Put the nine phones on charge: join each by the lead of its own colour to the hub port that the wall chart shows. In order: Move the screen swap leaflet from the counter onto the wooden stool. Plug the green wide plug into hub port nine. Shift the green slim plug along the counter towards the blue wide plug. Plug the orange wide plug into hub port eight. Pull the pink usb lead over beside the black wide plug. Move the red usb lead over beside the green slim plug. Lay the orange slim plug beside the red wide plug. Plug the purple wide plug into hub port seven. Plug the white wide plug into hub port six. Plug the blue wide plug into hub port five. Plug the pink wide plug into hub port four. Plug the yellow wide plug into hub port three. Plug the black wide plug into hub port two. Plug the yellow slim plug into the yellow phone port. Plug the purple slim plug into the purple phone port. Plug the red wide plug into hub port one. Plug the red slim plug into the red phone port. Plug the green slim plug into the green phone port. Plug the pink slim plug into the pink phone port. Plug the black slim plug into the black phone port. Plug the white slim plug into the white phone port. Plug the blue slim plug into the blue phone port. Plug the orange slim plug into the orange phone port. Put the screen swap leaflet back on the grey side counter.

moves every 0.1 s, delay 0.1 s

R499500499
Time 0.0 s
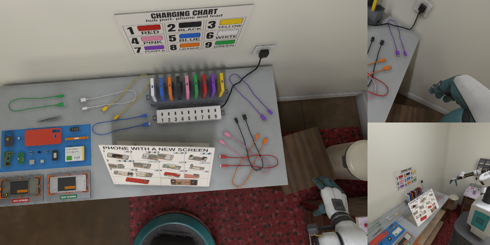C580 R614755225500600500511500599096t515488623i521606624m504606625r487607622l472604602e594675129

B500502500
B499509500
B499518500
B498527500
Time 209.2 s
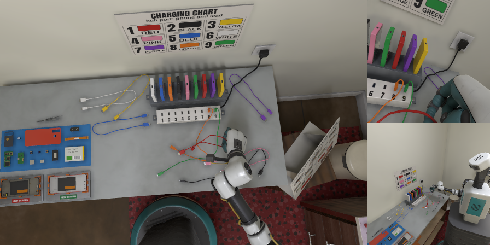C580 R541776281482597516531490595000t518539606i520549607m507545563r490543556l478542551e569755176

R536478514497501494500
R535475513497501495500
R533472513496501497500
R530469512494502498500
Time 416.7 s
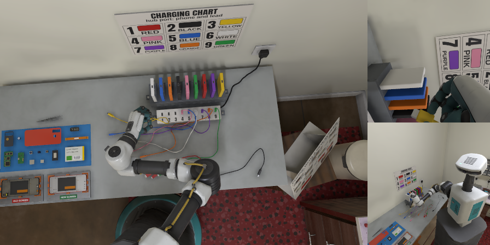C580 R469774301569566530483475595005t519533606i518559608m507545563r490543556l478542551e516735243

R548542507501508492500r500499502
R546541509501508493500m500500502
R533536512496506494500
R515528517487502496500t499503498
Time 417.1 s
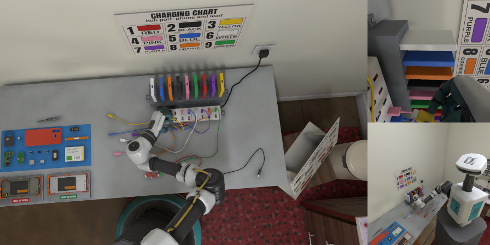C580 R490791304580557521492476597004t519533606i518559608m507545565r490542558l478541553e520740235

R502520518483500498500i501495497m500500499r500501499l500500499
R497514514485500499500t500504498i501494497m500500498r500501498
R497509508490500500500t500505498i501493497
R498504503t500506497i501493496m500500498
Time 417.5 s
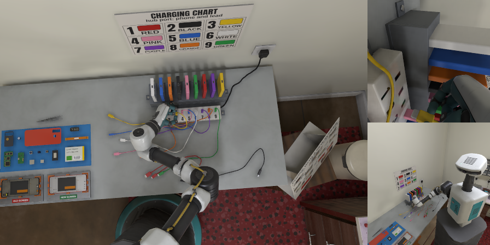C580 R492799310581558508493497600004t519533606i518560608m507545564r490543557l478541552e515743236

R499501500499499500500t500503498i501495497l500501499
Rt500502499i501496498m500501500
Rm500500502r500500501l501500501
Rr500499501
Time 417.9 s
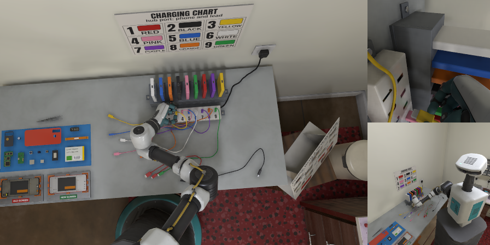C580 R492800311581558507492500600005t519533606i518560608m507545563r490543556l478542551e514743237

Rm500499502r500499502l501499502
hold
hold
R499504504501500497500
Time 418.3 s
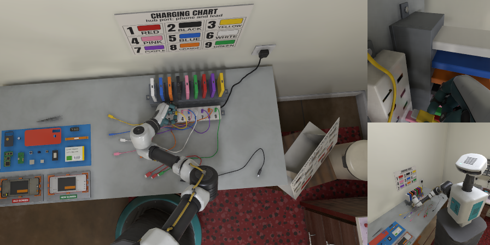C580 R492800311581558507492499600004t519533606i519560608m507544565r490542558l479541553e514743237

R498508506501500495500t500504498i501494497m500500499r500500499l500500499
R497509504500500495500t500505497r500501498
R498507501t500504498m500501498l500501498
hold
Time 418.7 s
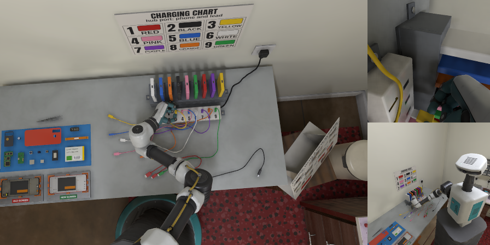C580 R491802313585553507492500600004t519533606i519560608m507544564r490543557l478541552e509750234

R500502499r500500499
hold
R499501499
hold
R499501499
R499502499
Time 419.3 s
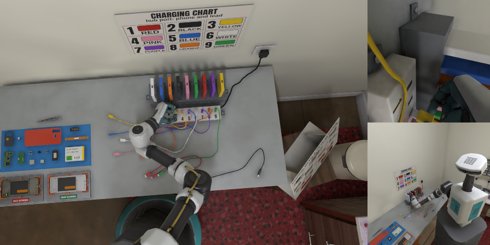C580 R491803313584553507492500600005t519533606i519560608m507545563r490543556l478542551e509750234

R499503500
R499503500
R500503499
R500503499
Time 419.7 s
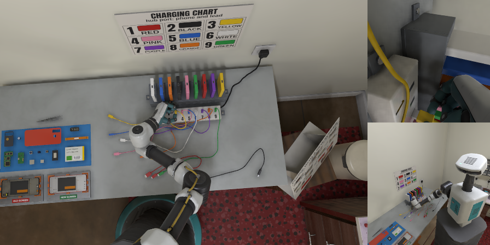C580 R491804313585553507492499600005t519533606i519560608m507545563r490543556l478542551e508751234

Rt500505498m500500499
Rt500506497i501492496
Rt500507496i501491495
Rt501509496i502490495
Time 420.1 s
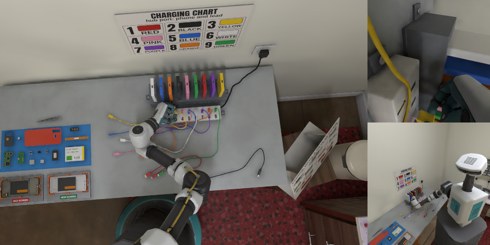C580 R491804313584553507492499600005t518533606i518560608m507545563r490543556l478542551e508751233

Rt501510495i502489494
Rt501511494i502488493
hold
hold
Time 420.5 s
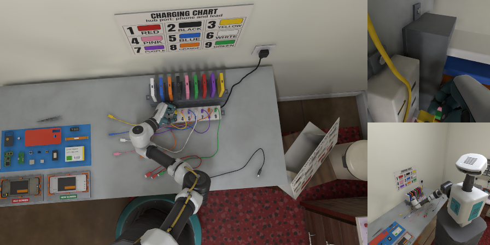C580 R491804313584553507492499600005t519533606i518560608m507545562r490543556l478542551e508751233

hold
hold
hold
R499503499501497500500t501514493i503485492
R499504498502494500500t502521487i505479486m500500501
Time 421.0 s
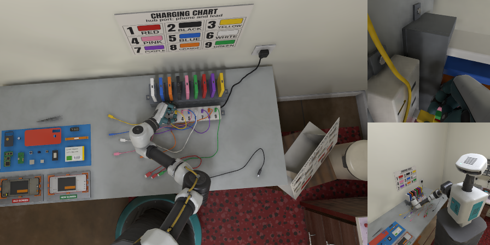C580 R491804313584553508491499600005t519533606i518560608m507545562r490543556l478542551e508751233

R499504497502497500500i505479485
R499504498500503500500t503523486i505477484
R498504499500508500500
R498505499500510500500
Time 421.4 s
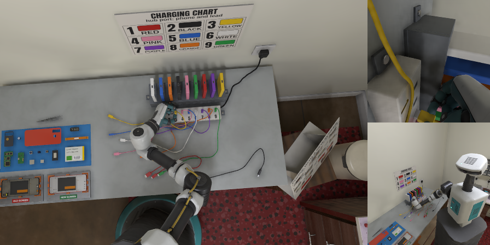C580 R491804313584553509491497600004t518533606i518560608m507545563r490543556l478542551e508751232

R499506498500505500500
R499506498500498500500
R500506498501496500500
R500506498500496500500
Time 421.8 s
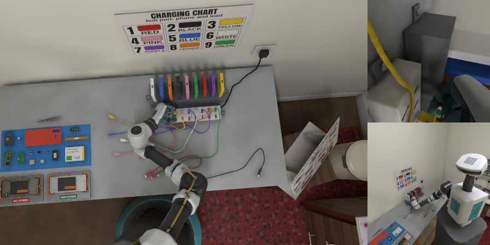C580 R490805312585553507494496600004t518533606i518560609m507545563r490543556l478542551e505753232

R500506498
hold
hold
R500506499500505501500
